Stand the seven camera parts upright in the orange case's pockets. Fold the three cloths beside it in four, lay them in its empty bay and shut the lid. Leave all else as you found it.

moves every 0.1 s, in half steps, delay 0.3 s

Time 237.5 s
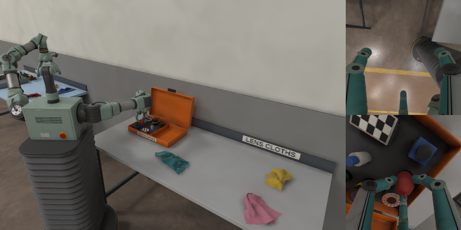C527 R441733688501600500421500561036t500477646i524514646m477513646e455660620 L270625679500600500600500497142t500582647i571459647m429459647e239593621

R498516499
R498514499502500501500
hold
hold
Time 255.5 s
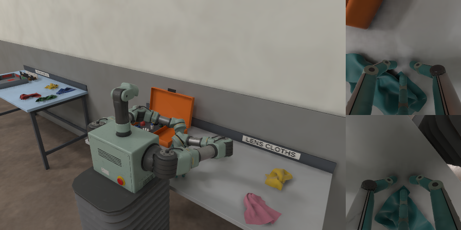C527 R513745529501599490408505540031t500476646i520512646m480512646e566670492 L514744587500600510586495550031t500524647i521488647m480488646e447667584

R523500490 L519502518m496500501
R523500490 L519502518
R522502489 L519502518
R522502489m496500501 L519502515
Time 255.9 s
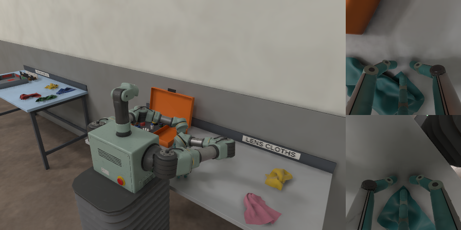C527 R517745528501600490408505540031t500476646i520512646m480512646e568670489 L517744589500600510586495550032t500524647i521488647m480488647e450667583

R517502491 L517502514
hold
R507500495
Rm496500502
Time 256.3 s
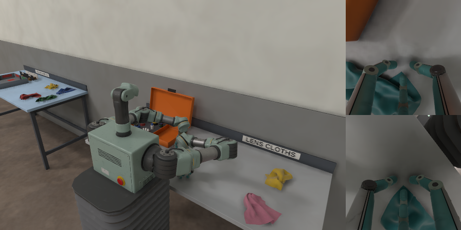C527 R520744527501600490408505540031t500476646i520512646m480513646e569669486 L521744592500600510586495550032t500524647i521488647m479488646e453667581

hold
hold
R501496498t500502500i498499500m502498500 L502502504
R501490498t500506498i493496497m508495497 L507502508t500498500i498501500m501501501
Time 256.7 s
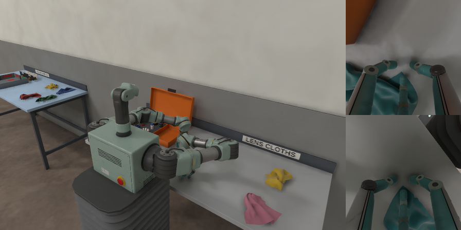C527 R521744526501600490408505540032t500476646i520512646m479512647e570669485 L522744593500600510586495550032t500524647i521488647m479488646e454667580

R501482498t500502499i498499499m504498498 L508500512t500496499i495503498m504503499
R499474502t500506498i493496497m508496496 L508498512t500498500i499501500m502501500
R497474507502498501500t500498501i503502502m497502501 L505488509
R494478513504496501500m496502502 L502478501
R493486525509492502500 L498476493498506499500
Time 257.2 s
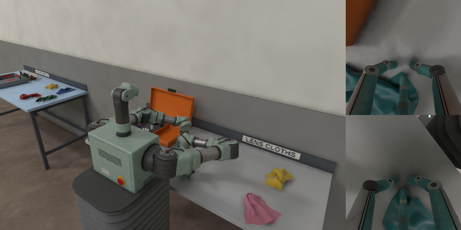C527 R522743526501599490408505540022t500480645i516509645m484509645e570668485 L523745595500600510586495550027t500522646i518489646m481489646e455668579

R494490533513490503500 L494478482496512499500
R493494538514488501500 L490486471492520501500
R494496536513490503500 L487490462489524501500
R494502526510492500500 L487494459486526502500
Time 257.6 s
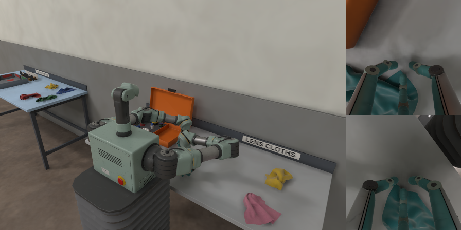C527 R521741528501600492408504538027t500479646i518511646m482510646e570667486 L524743595500600510587495550028t500522647i519489647m481489646e456666579

R496508517 L490496461487526500500
R497512507 L491500470490520500500
R498516503 L493506479
R498516499 L494512488497506500500
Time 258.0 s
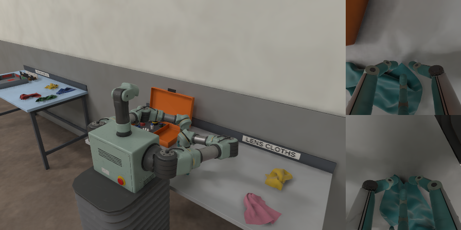C527 R520740534500600499405500533028t500478646i519511646m481511646e569667487 L522741590500600504592498538028t500522647i519489647m481489646e453665581

R498516499 L498518493
R498516499 L498518496
R498514499 L497516498
Re499502502 L497510498
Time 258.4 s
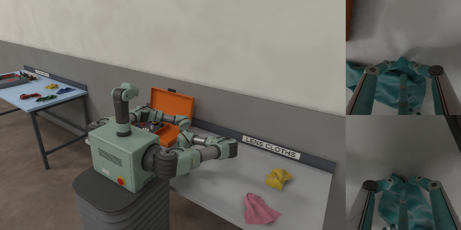C527 R520743535500600500405500532028t500478646i519511646m481511646e569669487 L522743586501600500595499532028t500522647i519489647m481489646e453667581

hold
hold
hold
Rt500500501 L498502499
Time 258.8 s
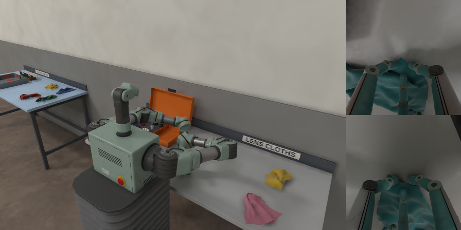C527 R520745535500600500405500532028t500478646i519511646m481511646e569670487 L522745586500600500595500531027t500522647i519489647m481489646e453668581

Rm500501501
Rt500502500i498499500m502500500
Rt500505498i492495497m507496497 Lt500496498i495503498m505503498
Rt500511495i485491493m514492493 Lt500498500i498501500m502501500
Rt500512494i484491491m516491491 Lt500495498i494503498m505503498
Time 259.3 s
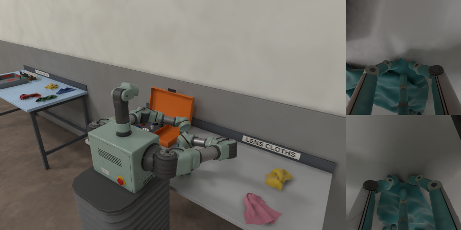C527 R520745535500600500405500532027t500479647i519511647m481511647e569669488 L522745586500600500595500531027t500522647i519489646m481489646e453668581

Rt500508497i491495495m510494495 L497500498t500492497i490506496m510506496
Rt500501501i499500501m501499501 Lt500489496i487507494m513507494
Rt500498502i502501502m496502503 Lt500493498i492505496m508505496
Ri503502503m496503504 Lt500498500i498501500m502501500
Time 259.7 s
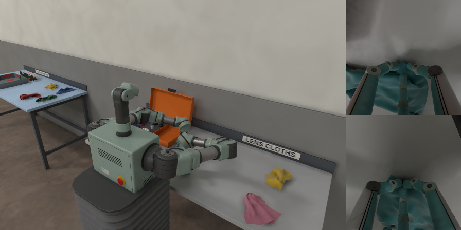C527 R520746535500600500405500532001t500489642i506504641m495503640e568670488 L522745586500600500595500531015t500516645i513493644m487492644e453668581

R498498499t500498502 Lt500501502i502499502m499499502
Rt500498501i503502502m497502502 Lt500502501i502498502m498498502
Rt500498502i504502503m496502503 Lt500500501i500499501m500500501
Rt500501500i498499500m502499500 Lt500497499i496502498m504502498
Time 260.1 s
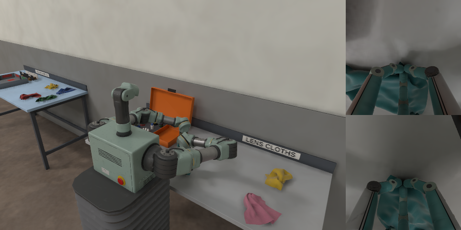C527 R520745535500600500405500532006t500487644i509505643m491505643e569670488 L521746586500600500595500531002t500510643i507496642m493496642e453668581

Rt500505498i492495496m508495496 Li496502498
Rt500508497i489494494m511493494 Li497502499m503502499
Rt500508496i490494494m510494494 Li496502499m504502499
Rt500509496i489494493m511494493 Lt500493497i490505495m509505495
Rt500510495i488493492m511494493 Lt500490495i487507492m512507492
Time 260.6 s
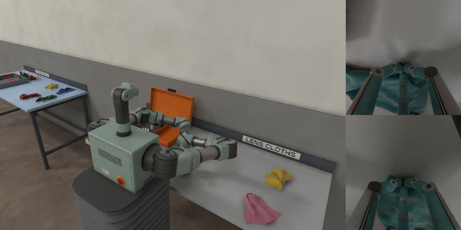C527 R520746535500600500405500532000t500490644i506503643m494503643e569670488 L521746586500600500595500531000t500509643i507496643m493496643e453668581

Ri487492491m512493492 Lt500490495i487507491m513507491
Rt500510494i486492491 Li487507491
Rm512493492 Lt500491495
hold
Rt500511494
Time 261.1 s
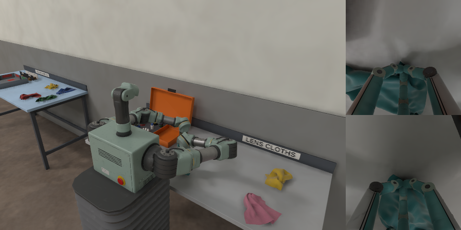C527 R520745535500600500405500532000t500491644i506503643m495502642e568670488 L521746586500600500595500531000t500507643i505497643m494497643e453668581

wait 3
Rm513494492
hold
hold
R498492499 L498490499
R498484499i485493491m513494492 L498484499
R498476499 L498476499
R498472499 L497472498
R498470499t500510495m514493491 L497470498t500503503i503498504m497497504
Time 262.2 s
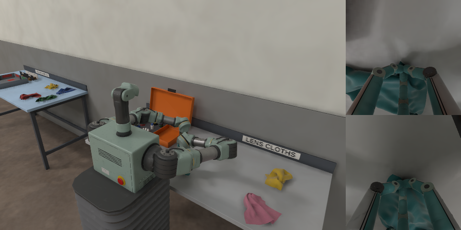C527 R520745535500600500405500532000t500493643i506502643m495501642e568670488 L521746586500600500595500531000t500507643i505497643m494497643e453668581

R498468499i485492490 L497468498t500502503i502499504m498498504
R498468499t500499503i500501503m499502504 L498468499t500501503i501499503m499499503
R498470499t500500503 L498468499t500497501i497501501m503501501
R498472499t500501502i498500502m501501503 L497472498t500496500i496502500m504502500
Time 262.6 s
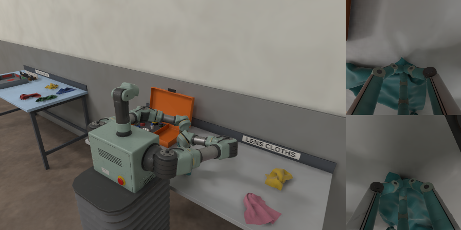C527 R520741535500600500405500532000t500492644i506502644m495502643e569667488 L522741586500600500595500531001t500509645i507496645m493496645e452665581

R498478499t500505500i496499500m503499500 L497476498t500497499i498501499m502501499
Rt500506497i493496496m507496496 Lt500495498i494504497m506503497
Rt500510495i487493493m512493493
Rt500505497i493496496m507496496
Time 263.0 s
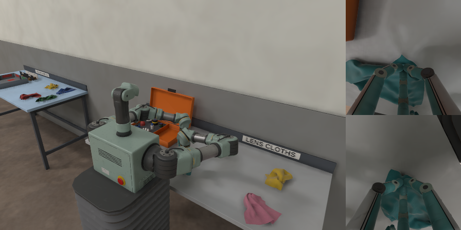C527 R520737535500600500405500532001t500491647i507504648m493504647e569664488 L522737586500600500595500531000t500508647i507496648m493496647e452662582

R498498499 Lm505503497
Rt500498499i499500498m500500498 Lt500502500i500500499m500500499
Rt500485500i513508500m486508500 Lt500515500i514492500m486492500
Rt500475501i521513500m478513500 Lt500525500i521488499m478487500
Rt500473500i526515500m474515500 Lt500527500i525485500m475486500
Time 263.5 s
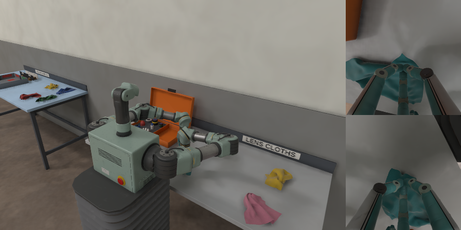C527 R520736535500600500405500532000t500492647i506503648m494503647e569664487 L522736586500600500595500531000t500507647i506496647m493496647e452662582

Lt500519500m482490500
Rt500491499
hold
hold
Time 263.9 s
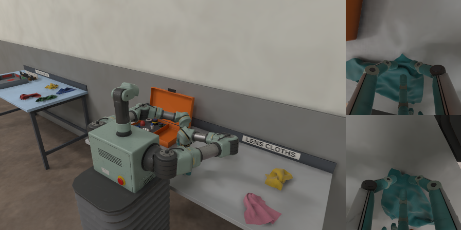C527 R520736535500600500405500532048t500467647i527515647m473515647e569664487 L522736586500600500595500531048t500533647i527484647m473484647e452662582

Li501500500
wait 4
R504498501500498500500t500501500i499500500m501500500 L500498497500498500500t500498499i499501499m501501499
R512500504500496500500t500505499i494497499m506497499 L504500498500494500500t500493498i493504498m507504498
R525504510500492500500t500503500i497498500m502499500 L510502497500486500500t500496500i497502500m503502500
R536506513500488500500t500504499i494497499m505497499 L518506497500478500500t500495499i494503499m505503499
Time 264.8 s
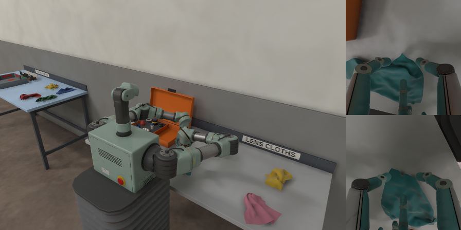C527 R520736535500600500405500532062t500461647i534519647m466519646e569664487 L522736586500600500595500531062t500539647i533481647m466481647e452662582

R543508517500486500500t500510498i488493496m512493497 L524508496500470500500t500490498i488507497m512507497
R545508518500484500500t500502500i497498500m502499500 L529510495500464500500t500501500i501499500m500500501
R543510517501484498500t500498501i503502501m498501501 L529510495500464500500i504498501
R539510516503486500500 L525510494500468500500i507496502
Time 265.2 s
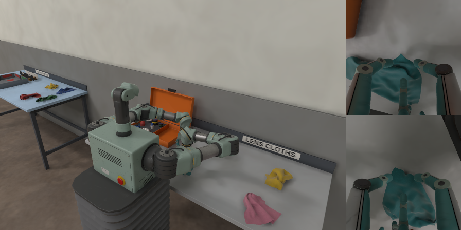C527 R524737537500600500404500528052t500465646i529517646m470517646e570663486 L524737586500600500592500539050t500533646i528484646m471484646e455663580

R530512511501490498500 L518510497500478500500
R519514508500494500500 L511512496500486500500
R509516505500496500500 L504514498m499499500
R503518502 L501518498501496498500
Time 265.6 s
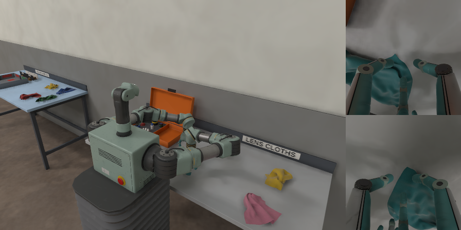C527 R531739540500600500402500520051t500466646i529517646m471517646e571663484 L528739586500600500584500555051t500534646i529483646m471484647e460665576

R500518500 L498518499
R498518499 L498520499
R497518498 L497518498
R497516498 L497518498
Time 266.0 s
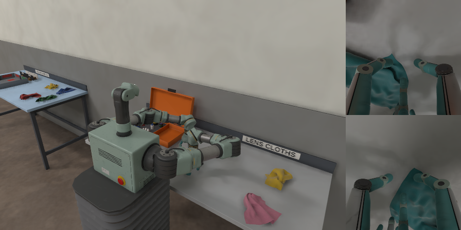C527 R533742541500600500402500518053t500465647i530517646m471517646e571665484 L530742586500600500581500559053t500534646i530483646m470483647e461667575

hold
hold
hold
R499500502 Lt500498500i498501500m502501500
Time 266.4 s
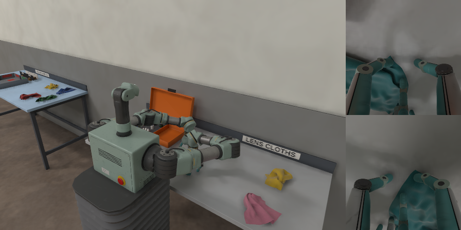C527 R533745541500600500402500518053t500465647i530517646m471517646e571667484 L530745585500600500581500559053t500534646i530483646m470483647e461669575

R498500503t500504499i496497499m504498499 L497502498t500497499i496502499m504503499
R496500505t500503500i498499500m502499500 L497502495t500498500i498501500m503502500
R496500505t500503499i497498499m503498499 L498502493t500498499i497502499m503502499
R496500505t500507498i491495498m509495498 Lt500493498i491505497m509505497
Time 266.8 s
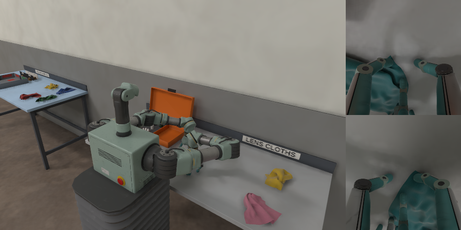C527 R533745541500600500402500518053t500465647i530517646m471517646e571667484 L530745585500600500581500559053t500534646i530483646m470483646e461669575

R496500505t500504500i497499501m502499501 L497502495t500497501i497501501m503502501
R495498503i498499501m502499501 L498500493i498501502
R495498503t500501502i499499502m501499502 L496498492t500499502i500500502m500500502
R495500503t500503501i498499501m502499501 Lt500496500i498501501m502501501
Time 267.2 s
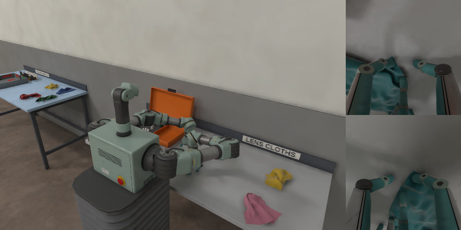C527 R533745542500600500402500518040t500471645i524514645m476514645e570667485 L530745585500600500581500559039t500529645i523487644m477487644e462670574

R496500505t500504500i497499501m503499501 L496502492t500495500i497501501m503502501
R496500505t500505500i496499501m503498501 Lt500495500i497501501
R496500505t500503499i496498499m504498499 L498502493t500498499i497501499m502501499
R496500505t500508497i490494496m510494496 L498502493t500492497i490505496m509505496
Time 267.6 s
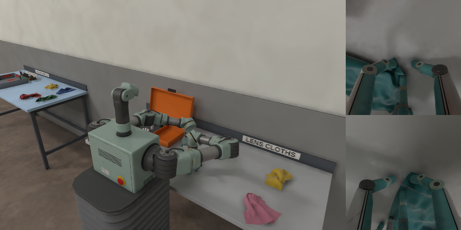C527 R533745542500600500402500518034t500474647i522512646m478512646e570667486 L530745584500600500581500559034t500526647i522488646m479488646e461669575

R496502505t500503500i498499500m503499500 L498502493t500495500i496501500m503502500
R496500505t500503501i498499501m502499501 L498500493t500498501m501501502
Rt500501502i500500502m500500502 L496498492t500499502i500500503m500500503
R495498503t500503501i498499501m502499501 Lt500497501i499501502m501501502
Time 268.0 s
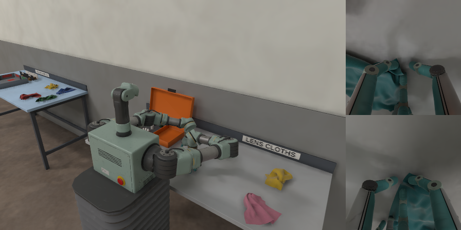C527 R532745543500600500402500518020t500481645i515508644m485508645e569667487 L530745583500600500581500559021t500520645i516491644m485491644e461670574

R496500505t500501500i499500500m501500500 L496500492i497501501m502501501
R495500506t500507497i492496496m508496496 L498502493t500495500i496501500m503501500
Rt500510496i488494494m512494494 L498502493t500497499i496502499m504502499
R496500505t500513494i484491491m516491491 L496502492t500492496i490505495m510505495
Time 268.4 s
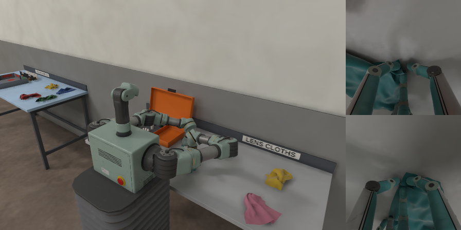C527 R532745544500600500402500518016t500483647i514508646m487507646e569667487 L530745582500600500581499559015t500516647i514493646m487493646e461669575

R496498505t500511494i486492491m514492491 L496500492t500491496i489506494m512507494
R496496505t500511494 L496500492t500488494i485508491m515509491
R495496503 L498498493t500488493i484508489m516509489
Ri487497493 Li484507490m516509489
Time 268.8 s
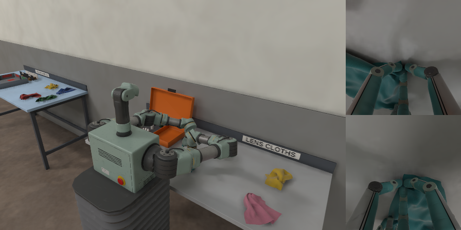C527 R532746545500600500402500518002t500490644i508503643m493505643e569668488 L530745581500600500581500559004t500511645i509496644m492495644e461669575

hold
Lt500489494
hold
hold
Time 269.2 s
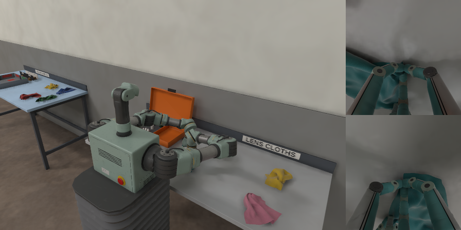C527 R531746546500600500402500518000t500492643i507500642m494506643e568668489 L530746581500600500581500559000t500509644i507500643m493495644e461670575

Rm513490492
hold
L496498499
hold
hold
Rt500510495i486497493
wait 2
Rm514490490
Rt500511494 L496496499
R497490500 L496490499
R497482500i486496492 L496482499
R497472500 L497472498
R498466499 L497464498
R498462499 L497462498
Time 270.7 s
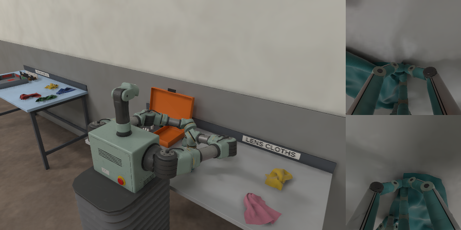C527 R531745546500600500402500518000t500491644i507499643m494505643e568667489 L530745581500600500581500559000t500508644i507500643m493495644e461669575

R498460499 L497460498
R497460498 L497460498
R498462499 L498460499
R498464499 L497464498
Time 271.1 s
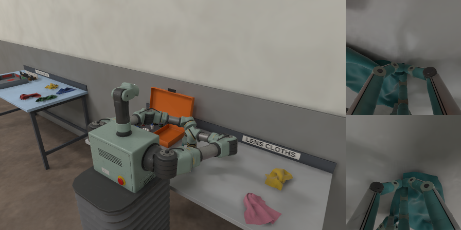C527 R531740546500600500402500518000t500491644i507499642m494505643e569664489 L530740580500600500581500559000t500508644i507500643m493495644e460666576

R498470499 L497468498
R498478499
hold
L497494500
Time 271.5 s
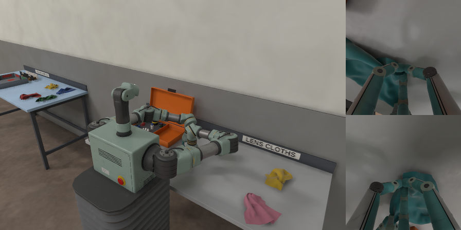C527 R531735546500600500402500518000t500491644i507499642m494505643e569660488 L530735580500600500581500559000t500508644i507500643m493495644e460662577

hold
hold
hold
hold
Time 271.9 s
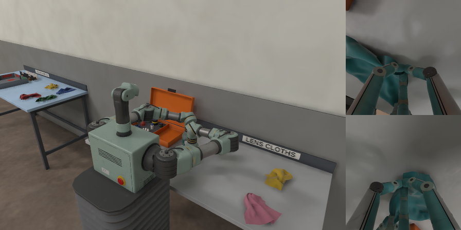C527 R532733546500600500402500518000t500491644i507499642m494505643e569660488 L530733580500600500581500559000t500508644i507500643m493495644e460661577

hold
R496496499
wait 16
R497492498500498500500 L491488495
R497484495500494500500 L486478492500498500500
R495466491500488500500 L476458486500496500500
R493450487500480500500 L468440479500494500500
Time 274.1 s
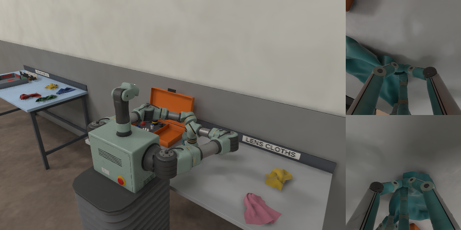C527 R531733546500600500402500518000t500491644i507499642m494505643e569659488 L530733581500600500581500559000t500508644i507500643m493495644e460661577

R491436483500474500500 L460426476500492500500
R489426481501470498500 L456420475500492500500
R489420478500468500500 L454418474499492502500
R487418477500466500500 L454416471499492502500
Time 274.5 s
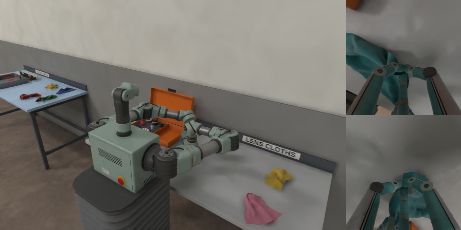C527 R531728544500600500401500511000t500491644i507499642m494505643e570655487 L527727578500600500580499560000t500508644i507500643m493495644e456656580

R486418476500466500500 L453418470499492502500
R484420475500466500500 L452420467500492500500
R483420473498466499500 L451422466500492500500
R481420472498466499500 L450424463500492500500
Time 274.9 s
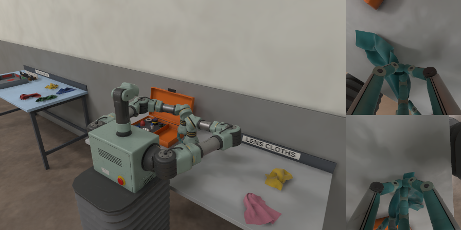C527 R530718542500600500400500496000t500491644i507499642m494505643e571648486 L521716575500600500577500564000t500508644i507500643m493495644e451650583

R481420472500464500500 L450424460500490500500e470466509
R480420471500464500500 L448424459499490502500e468464508
R478422470500464500500 L450426457499492502500
R477422468500464500500 L448428456499492502500
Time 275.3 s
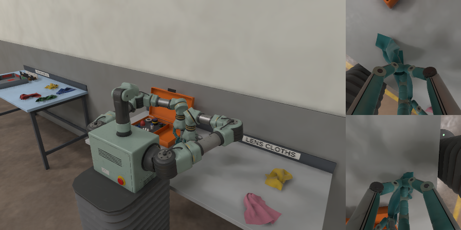C527 R527704538500600500403500476000t500491644i507499642m494505643e571637483 L513703569501600500574499567000t500508644i507500643m493495644e443640585

R475424467500464500500 L447430455500492500500
R473426466498464499500 L445432453500492500500
R472428465498462499500 L445434451500492500500
R467428464499460502500 L444438448499492502500
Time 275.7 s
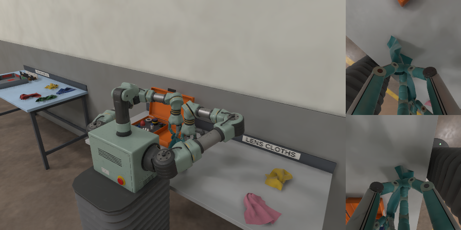C527 R524692533500600501410500457000t500491644i507499642m494505643e570629480 L505692563500600500571500571000t500508644i507500643m493495644e438634586

R467430461499460502500 L443440447499492502500
R467434461500460500500 L444442445499490502500
R469440465500464500500 L444442445500490500500
R472448470500468500500 L447446448500492500500
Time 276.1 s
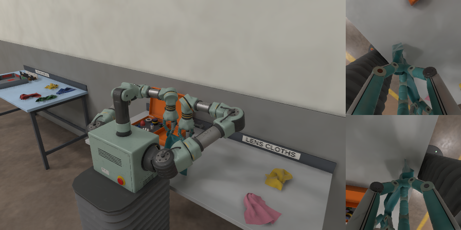C527 R520681528500600500420500440000t500491644i507499643m494505643e568621477 L497682555500600500567500574000t500508644i507500643m493495644e434628586

R479462478500476500500 L455456457500494500500
R485474483500484500500 L467466468
R490484490 L479480481499496502500
hold
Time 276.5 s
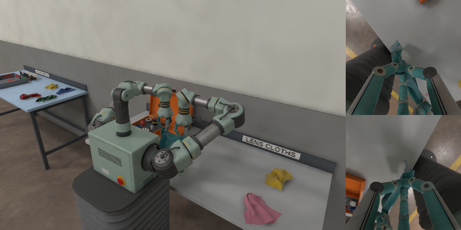C527 R515672523500600501433500425000t500492644i507499643m494505643e567616475 L489673547501600500564499577000t500508644i507500643m493495644e431623585

hold
hold
hold
hold
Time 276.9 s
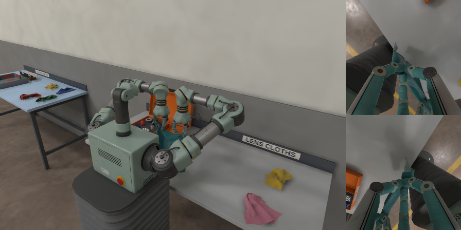C527 R514670521500600501437500422000t500492644i507499642m494505643e566615475 L486670544500600500562500578000t500508644i507500643m493495644e430622585

hold
hold
hold
hold
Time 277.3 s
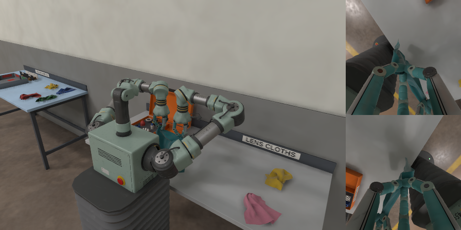C527 R514670521500600500437500422000t500492644i507499642m494505643e566615475 L486670544500600500562500578000t500508644i507500643m493495644e430622585

hold
hold
hold
hold
